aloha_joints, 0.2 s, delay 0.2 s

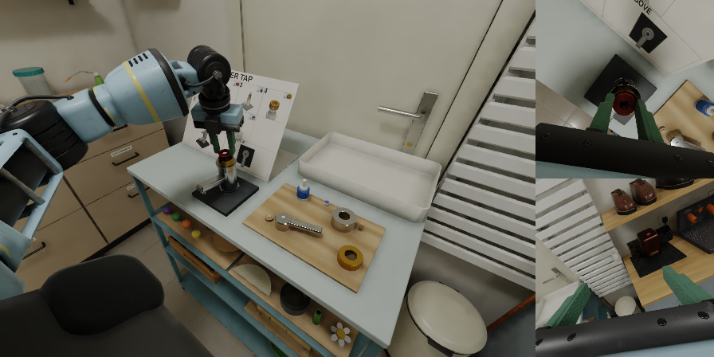R joints 62 87 36 127 82 -94 -134, 380 -453 470, 93 -11 -35, -17 -98 -14, 110. L joints 119 64 -77 86 -98 97 47, 558 472 141, 12 7 -99, 44 -90 -1, 32. Torso joints 369. Base. Head 37 38. Camera 196 52 463, 63 48 -61, 61 -80 0
[2.075, 1.122, -1.344, 1.500, -1.705, 1.692, 0.813, 0.29, 1.077, 1.525, 0.624, 2.222, 1.437, -1.636, -2.334, 1.00, 0.369, 0.000, 0.000, 0.000, 0.650, 0.662]

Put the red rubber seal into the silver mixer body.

[2.059, 1.129, -1.347, 1.521, -1.708, 1.677, 0.831, 0.20, 1.077, 1.525, 0.624, 2.222, 1.437, -1.636, -2.333, 1.00, 0.369, 0.000, 0.000, 0.000, 0.650, 0.662]
